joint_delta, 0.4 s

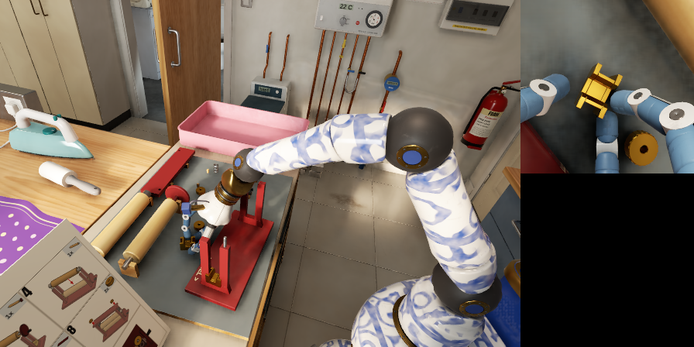R joints 16 29 -15 99 47 34 21, 609 -203 34, 52 6 -85, 10 -99 -1, 27, tips 0 -41 146, 10 6 147, -10 5 147. Torso joints 457. Base. Camera 517 308 621, -9 -80 -60, -100 6 8

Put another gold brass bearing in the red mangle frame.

R500500500500501499499489t500505500i495498500m505497500 B500500500
